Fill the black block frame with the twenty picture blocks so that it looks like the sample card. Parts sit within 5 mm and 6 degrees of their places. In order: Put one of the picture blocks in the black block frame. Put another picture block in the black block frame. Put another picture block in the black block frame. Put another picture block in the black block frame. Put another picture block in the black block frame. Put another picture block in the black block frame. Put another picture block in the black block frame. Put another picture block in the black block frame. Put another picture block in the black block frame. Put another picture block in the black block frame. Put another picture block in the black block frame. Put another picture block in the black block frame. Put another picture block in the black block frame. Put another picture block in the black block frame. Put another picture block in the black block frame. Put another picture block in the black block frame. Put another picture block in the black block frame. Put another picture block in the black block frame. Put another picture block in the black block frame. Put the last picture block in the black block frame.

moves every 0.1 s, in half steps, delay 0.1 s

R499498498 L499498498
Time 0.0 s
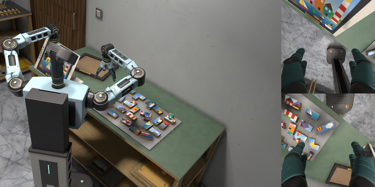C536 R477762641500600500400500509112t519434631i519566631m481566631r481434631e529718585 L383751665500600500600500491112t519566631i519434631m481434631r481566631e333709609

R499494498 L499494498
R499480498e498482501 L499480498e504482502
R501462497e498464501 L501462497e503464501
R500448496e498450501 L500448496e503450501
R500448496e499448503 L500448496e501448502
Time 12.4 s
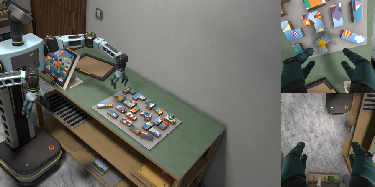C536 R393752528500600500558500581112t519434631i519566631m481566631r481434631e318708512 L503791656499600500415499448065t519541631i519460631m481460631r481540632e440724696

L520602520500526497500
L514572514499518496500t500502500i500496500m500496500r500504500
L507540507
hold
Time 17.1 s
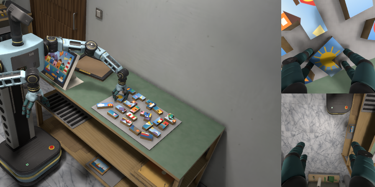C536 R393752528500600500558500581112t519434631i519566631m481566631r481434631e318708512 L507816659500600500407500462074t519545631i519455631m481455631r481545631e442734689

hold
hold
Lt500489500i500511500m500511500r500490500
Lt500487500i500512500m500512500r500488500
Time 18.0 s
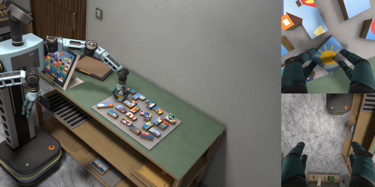C536 R393752528500600500558500581112t519434631i519566631m481566631r481434631e318708512 L508816659500600500408500462056t518535631i519464631m481464631r481537631e442734689

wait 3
L497486500
L497474500
L497456500
L494446500
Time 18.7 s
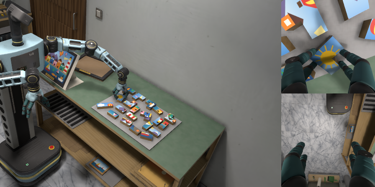C536 R393752528500600500558500581112t519434631i519566631m481566631r481434631e318708512 L508814659500600500408500462055t518535631i519464631m481464631r481536631e442732690

L497454500
L496470501
L497486500
hold
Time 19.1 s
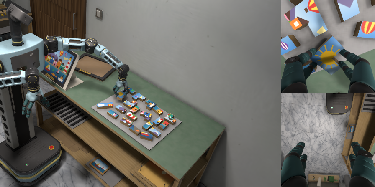C536 R392752528500600500558500581112t519434631i519566631m481566631r481434631e318708512 L507808659500600500408500462055t518535631i519464631m481464631r481536631e441730692

hold
hold
Le500508497
Le499524501
Le496530504
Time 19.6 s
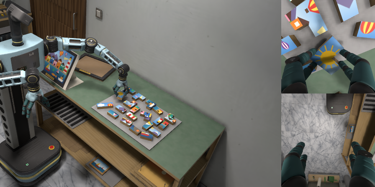C536 R393752528500600500558500581112t519434631i519566631m481566631r481434631e318708512 L507807659500600500407500462055t518535631i519464631m481464631r481536631e441731692

L497498500e496536504
Le494536503
Le497534500
hold
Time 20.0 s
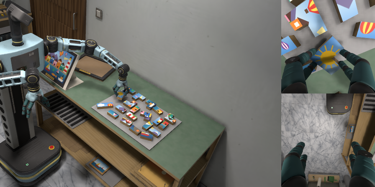C536 R393752528500600500558500581112t519434631i519566631m481566631r481434631e318708512 L507807659500600500407500462055t518535631i519464631m481464631r481536631e440736693

Le497522497
hold
L497498500
hold
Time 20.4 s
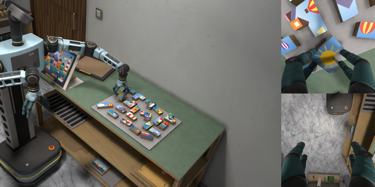C536 R393752528500600500558500581112t519434631i519566631m481566631r481434631e318708512 L507807659500600500408500462055t518535631i519464631m481464631r481536631e440739693

hold
hold
L489480514500496500500
L476462532500490500500
L460450562500480500500
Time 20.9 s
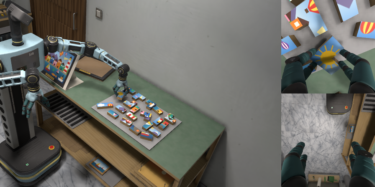C536 R393752528500600500558500581112t519434631i519566631m481566631r481434631e318708512 L507807660500600500408500461055t518535631i519464631m481464631r481536631e439738696

L441448589500472500500
L427454614500464500500
L414460632500458500500
L409468644499454501500
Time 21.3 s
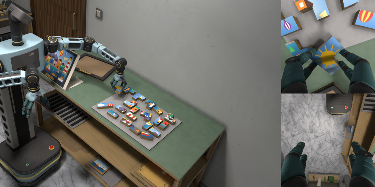C536 R393752529500600500558500581112t519434631i519566631m481566631r481434631e318708512 L497799676501600500416501446055t518535631i519464631m481464631r481536631e430733714

L406472646500454503500
L404480648500452503500
L404486648500452503500e391460580
L403492649500452503500
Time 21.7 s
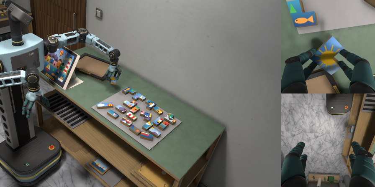C536 R393752529500600500558500581112t519434631i519566631m481566631r481434631e318708512 L485795696501600500430501429055t518535631i519464631m481464631r481536631e413725730

L401496648499452501500
L403498649500452503500
L403498649500452503500
L404498648500454503500e398474525
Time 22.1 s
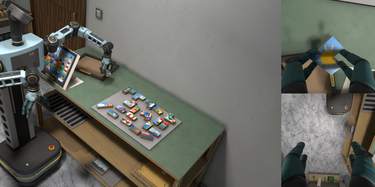C536 R393752529500600500558500581112t519434631i519566631m481566631r481434631e319708512 L470795719501600500450500413055t518535631i519464631m481464631r481536631e396719737

L404498648500454500500e402478518
L404498648500454500500e408484512
L404498648501452501500e417488507
L404496648501452501500i499515498m499514498r499486498
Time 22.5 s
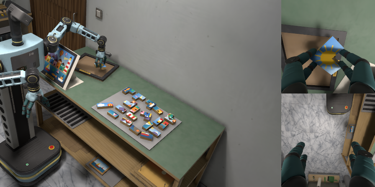C536 R393752528500600500558500581112t519434631i519566631m481566631r481434631e319708512 L455795742500600500474500404055t518535631i519464631m481464631r481536631e380716740

L406498646501452501500i499515498m499514498r499486498
L404498648500454500500i499515498m499514498r499486498
L404498648501454501500i499514498m499514498r499486498e460508500
L404498648501454501500i499514498m499514498r499486498e473516501
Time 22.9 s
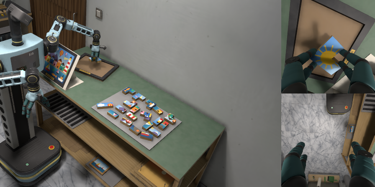C536 R393752528500600500558500581112t519434631i519566631m481566631r481434631e319708512 L441795765500600499499499400055t518535631i519464631m481464631r481536631e372716740

L406498644503454500500i499514498m499514498r499486498e483522503
L413498634503458500500i499514498m499514498r499486498
L421498617503462500500i499514498m499514498r499486498
L440496590503472500500i499514498m499514498r499486498
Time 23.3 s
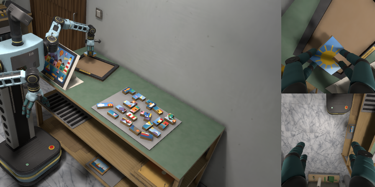C536 R393752529500600500558500581112t519434631i519566631m481566631r481434631e319708512 L427795787500600499523499403055t518535631i519464631m481464631r481536631e370720740

L459496563503480500500i499514498m499514498r499486498
L476498535501488501500i498514498m498514498r498486498
L489498517i498514498m498514498r498486498
Li498514498m498514498r498486498
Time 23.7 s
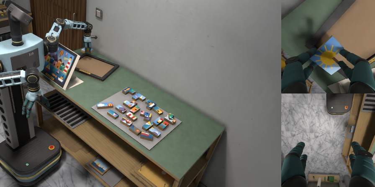C536 R392752529500600500558500581112t519434631i519566631m481566631r481434631e319708512 L420795798500600499534499406055t518535631i519464631m481464631r481536631e372722741

Lt501491499i498514498m498514498r498486498
Li498514498m498514498r498486498
Li498514498m498514498r498486498
L499502499501500499500i498515498m498514498r498486498
L500526503i498515498m498514498r498486498
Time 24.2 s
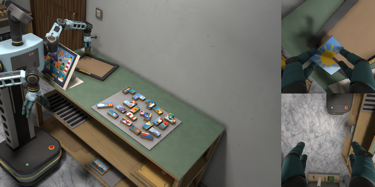C536 R392752529500600500558500581112t519434631i519566631m481566631r481434631e319708512 L420795798500600500535500406055t518535631i519464631m481464631r481536631e373722741

L500552506i498515498m498514498r498486498
L501570507i498514498m498514498r498486498
L504570507i498514498m498514498r498486498
L503550506i498515498m498514498r498486498
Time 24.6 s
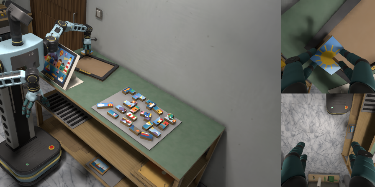C536 R393752529500600500558500581112t519434631i519566631m481566631r481434631e319708512 L420804799500600500535500406055t518535631i519464631m481464631r481536631e375727741

Li498515498m498514498r498486498
Li498515498m498514498r498486498
Li498514498m498514498r498486498
Li498514498m498514498r498486498
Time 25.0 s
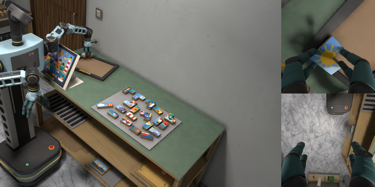C536 R392752528500600500558500581112t519434631i519566631m481566631r481434631e319708512 L421808799500600500535500406055t518535631i519464631m481464631r481536631e377729741

Li498515498m498514498r498486498
Li498515498m498514498r498486498
L496502499i498515498m498514498r498486498
L494508497500502500500i498514498m498514498r498486498
L494512497i498514498m498514498r498486498
L497514497i498515498m498514498r498486498
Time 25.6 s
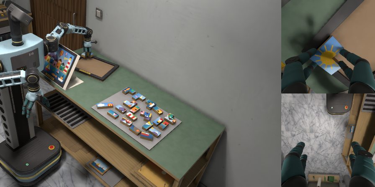C536 R393752529500600500558500581112t519434631i519566631m481566631r481434631e319708512 L420808799500600500534500406055t518535631i519464631m481464631r481536631e377730741

L499514499i498515498m498514498r498486498
L499514499i498515498m498514498r498486498
L499514499i498514498m498514498r498486498
L499512499i498514498m498514498r498486498
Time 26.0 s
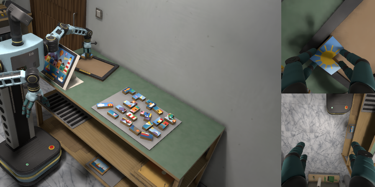C536 R393752529500600500558500581112t519434631i519566631m481566631r481434631e319708512 L420811799500600500534500406055t518535631i519464631m481464631r481536631e377731741

L499512499i498515498m498514498r498486498
L497514500i498515498m498514498r498486498
L497514500i498515498m498514498r498486498
L497514500i498514498m498514498r498486498
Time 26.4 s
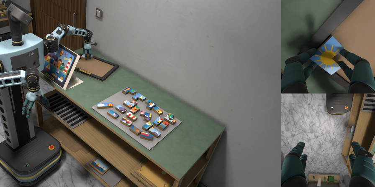C536 R393752529500600500558500581112t519434631i519566631m481566631r481434631e319708512 L420814799500600500534500406055t518535631i519464631m481464631r481536631e378733741

L497510503i498514498m498514498r498486498
L494506506i498515498m498514498r498486498
L494502508t500495499i499508499m499508499r499492499
Lt500499500i500501500m500501500r500499500
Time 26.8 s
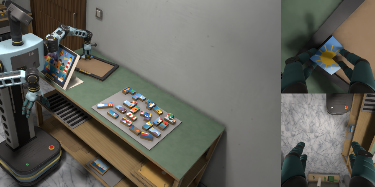C536 R392752528500600500558500581112t519434631i519566631m481566631r481434631e319708512 L420815800500600500534500406055t518535631i519464631m481464631r481536631e379734741

Lt500502500i500498500m500498500r500502500
Lt500504500i500496500m500496500r500503500
Li500495500m500495500r500503500
Lm500496500
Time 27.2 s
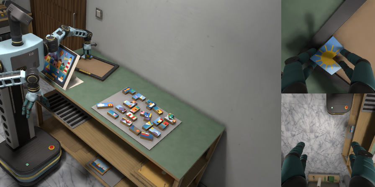C536 R393752528500600500558500581112t519434631i519566631m481566631r481434631e319708512 L420815800500600500534500406060t518538631i519463631m481462631r481539631e380734741

Lt500501500i500496500r500502500
Lm500497500
Li500497500
hold
Li500497500m500498500r500499500
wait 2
L499480499
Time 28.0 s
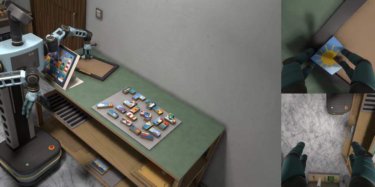C536 R393752528500600500558500581112t519434631i519566631m481566631r481434631e319708512 L420815800500600500534500406066t518540631i519458631m481458631r481541631e380734741

L499462496t500495500i500506500m500506500r500494500
L503456483i500512500m500511500r500489500
L509464463t500495500m500511500r500495500
L520476432t500495500i500505500m500505500r500495500e456464501
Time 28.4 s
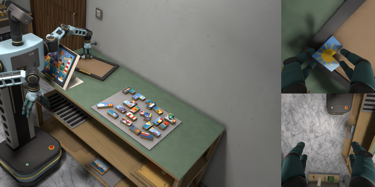C536 R393752529500600500558500581112t519434631i519566631m481566631r481434631e319708512 L420811799500600500534500406056t518536631i519464631m481464631r481535631e376729741

L533482400t500499500
L545486372t500495500i500507499m500507499r500491499
L552488350t500498500i500502500m500502500r500497500
L555490336499502499500t500496499i500506499m500506499r500495499
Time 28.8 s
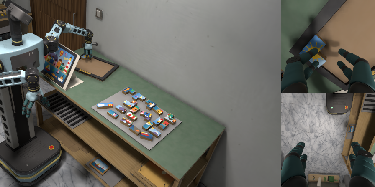C536 R392752529500600500558500581112t519434631i519566631m481566631r481434631e319708512 L426808784500600501534501406046t518531631i519470631m481470631r481530631e370722741

L555492331t501500500i500499500m500499500r500502500e499464496
L556494329497502500500e510470496
L558494331t500501501i500498501m500498501e527482499
L558496331497502500500e541484499
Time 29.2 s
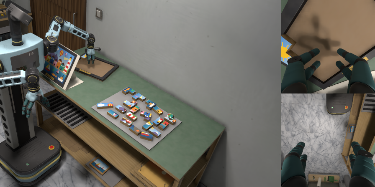C536 R393752528500600500558500581112t519434631i519566631m481566631r481434631e319708512 L435807759500600502533501406044t519530631i519470630m481471630r481530631e370716740

L556498329e551494500
L556500329e566502499
L556500329e572512499
L558500331497502500500
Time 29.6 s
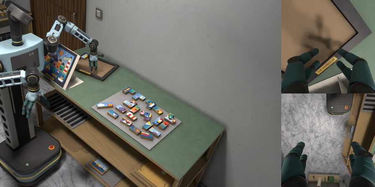C536 R393752528500600500558500581112t519434631i519566631m481566631r481434631e319708512 L445807733500600501532501405045t518531631i519469631m481470631r481530631e380715740

L556498332
L556498332
L555500331499502499500
L555502331
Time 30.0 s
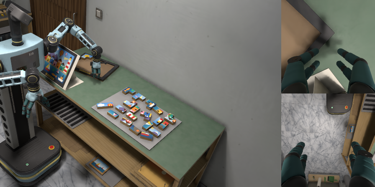C536 R393752528500600500558500581112t519434631i519566631m481566631r481434631e319708512 L455807707499600501532501405045t518531631i519469631m481470631r481530631e396719737

L555502331
L556502332499502499500
L556502332
L556504332
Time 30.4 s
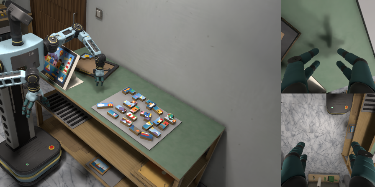C536 R393752528500600500558500581112t519434631i519566631m481566631r481434631e319708512 L464807680499600501531501405045t518531631i519469631m481470631r481530631e415727729

L556504332
L555506331499502499500e603548379
L555506333e591540370
L551506346
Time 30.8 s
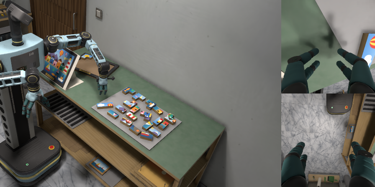C536 R393752528500600500558500581112t519434631i519566631m481566631r481434631e318708512 L473809654499600501530501405045t518531631i519469631m481470631r481530631e432735711

L545506366
L533508397
L523508429
L512506460
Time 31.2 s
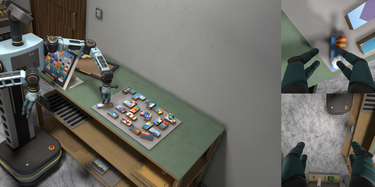C536 R393752528500600500558500581112t519434631i519566631m481566631r481434631e318708512 L481810634499600501530501405045t518531631i519469631m481470631r481530631e440739695

L506502483
hold
hold
hold
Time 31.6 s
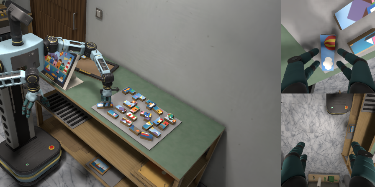C536 R392752528500600500558500581112t519434631i519566631m481566631r481434631e318708512 L482811630500600500530500404045t518531631i519469631m481470631r481530631e440739693

hold
hold
L499500501
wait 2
L500502503
L500506503
L501510504
L500512503499502499500
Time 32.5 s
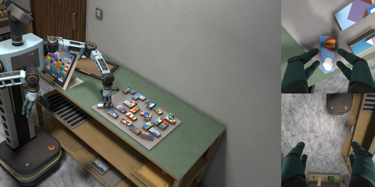C536 R392752528500600500558500581112t519434631i519566631m481566631r481434631e318708512 L482811631500600500530500404045t518531631i519469631m481470631r481530631e440739693

L500512503
L497514503
L497514503
L499514501
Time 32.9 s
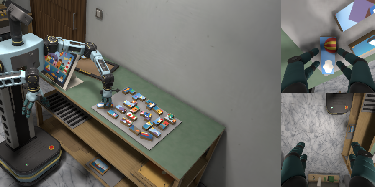C536 R392752528500600500558500581112t519434631i519566631m481566631r481434631e318708512 L482814631500600500529500404045t518531631i519469631m481470631r481530631e440740693

L497514500
hold
L497506500
hold
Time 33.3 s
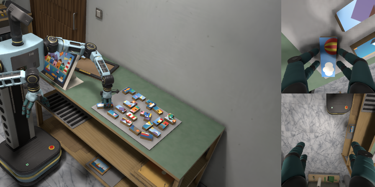C536 R393752528500600500558500581112t519434631i519566631m481566631r481434631e318708512 L482816631500600500529500404045t518531631i519469631m481470631r481530631e440741692

Lt500495500i500505500m500505500r500496501
L499498501t500496500i500503500m500503500r500497501
Lt500495499i500507499m500507499r500493499
Lt500494500i500505500m500505500r500494500
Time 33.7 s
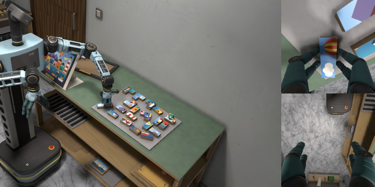C536 R393752528500600500558500581112t519434631i519566631m481566631r481434631e318708512 L482816631500600500529500404038t518527631i519473631m481473631r481527631e440741692

Lt500499500i500502500m500505500r500498500
Lt500497499i500505499m500505499r500495499
Lt500493498i500512497m500511497r500489497
Lt500490497i500516495m500515495r500484495
hold
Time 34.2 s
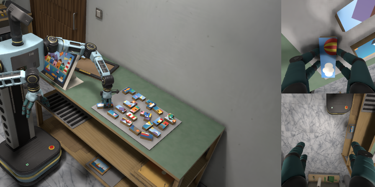C536 R393752528500600500558500581112t519434631i519566631m481566631r481434631e318708512 L483816631500600500529500404035t518525631i519474631m481475631r481526631e440741692

hold
L497486500
L497474500
L497456500
L497448503
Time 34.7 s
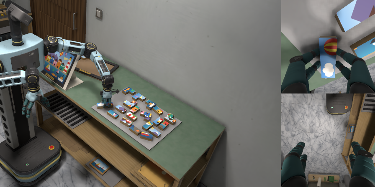C536 R393752528500600500558500581112t519434631i519566631m481566631r481434631e318708512 L482814631500600500529500404035t518525631i519475631m481475631r481525631e440740693

L494452517500502500500
L491464537501504501500
L484476569501508501500
L478484600500512500500
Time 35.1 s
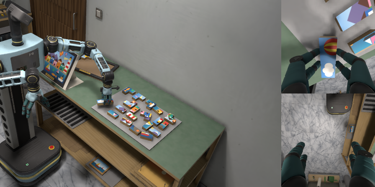C536 R393752528500600500558500581112t519434631i519566631m481566631r481434631e318708512 L482807634500600500528500404035t518525631i519475631m481475631r481525631e439737698

L472488631500516500500
L466490651500520500500
L462492664501522501500
L462494669501524501500
